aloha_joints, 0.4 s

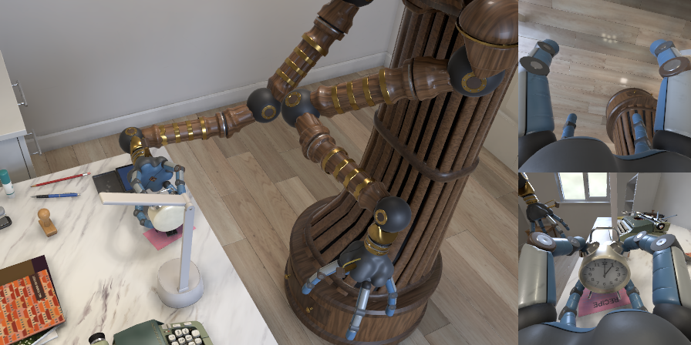R joints -5 36 19 54 77 -100 42, 783 -10 101, 0 100 -3, 71 -2 -71, 106, tips 0 -59 178, 59 1 178, 0 67 178, -67 0 178. L joints -47 64 116 136 -39 -91 52, 456 405 18, 26 5 -96, 81 -56 19, 195, tips 0 110 179, 110 0 179, 0 -110 179, -110 0 179. Torso joints 282. Camera 1069 960 1183, -36 -63 -69, -89 46 6
[-0.827, 1.119, 2.022, 2.380, -0.674, -1.581, 0.913, 1.00, 0.000, 0.110, 0.179, 0.110, 0.000, 0.179, 0.000, -0.110, 0.179, -0.110, 0.000, 0.179, -0.093, 0.626, 0.335, 0.936, 1.336, -1.749, 0.740, 0.54, 0.000, -0.059, 0.178, 0.059, 0.001, 0.178, 0.000, 0.067, 0.178, -0.067, 0.000, 0.178, 0.282]

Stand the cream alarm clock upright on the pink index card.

[-0.827, 1.119, 2.023, 2.380, -0.674, -1.581, 0.913, 1.00, 0.000, 0.110, 0.179, 0.110, 0.000, 0.179, 0.000, -0.110, 0.179, -0.110, 0.000, 0.179, -0.086, 0.633, 0.331, 0.899, 1.330, -1.750, 0.711, 0.47, 0.000, -0.026, 0.167, 0.012, -0.001, 0.159, -0.001, 0.017, 0.161, -0.018, 0.003, 0.161, 0.282]
